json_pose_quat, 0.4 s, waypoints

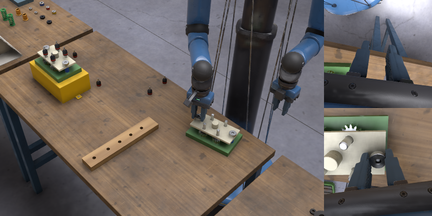R 348 -128 75, 0 0 -100, -12 -99 0, 27. L 253 170 119, 0 0 -100, 43 90 0, 30. Base. Camera 1508 114 1215, -69 -24 -68, -32 95 0
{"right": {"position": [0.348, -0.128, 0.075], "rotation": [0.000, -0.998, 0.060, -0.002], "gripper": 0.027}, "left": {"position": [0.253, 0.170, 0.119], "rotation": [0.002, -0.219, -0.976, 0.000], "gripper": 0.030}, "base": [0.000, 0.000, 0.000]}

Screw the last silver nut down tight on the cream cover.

{"right": {"position": [0.348, -0.128, 0.074], "rotation": [-0.002, -0.874, 0.485, 0.000], "gripper": 0.000}}
